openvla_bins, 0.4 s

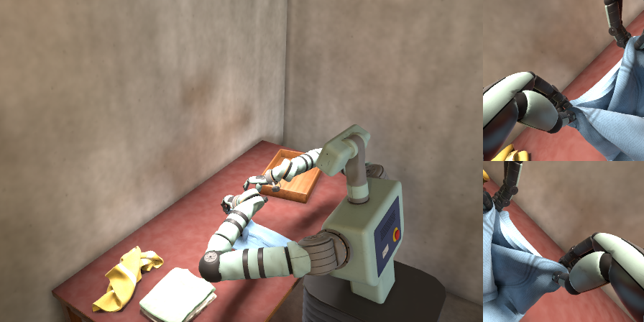R 33 141 1752, -30 82 49, -87 -45 21, 0, tips 13 37 102, 17 48 105, 3 49 104. L -43 196 1657, -11 68 73, 69 58 -44, 0, tips 13 -35 103, 16 -48 105, 3 -47 105. Base. Camera 1151, -2 -87 -50

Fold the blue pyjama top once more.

131 128 126 128 127 129 0 128 128 128 128 128 128 128 128 128 131 129 126 129 127 128 0 128 128 128 128 128 128 128 128 128 128 128 128
